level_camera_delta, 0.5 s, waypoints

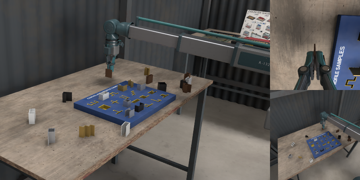R -97 519 1647, 0 100 0, 88 0 -47, 2. Base. Camera 1465, 2 36 93, 100 -6 0

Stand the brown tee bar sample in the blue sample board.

R521484349500433500498
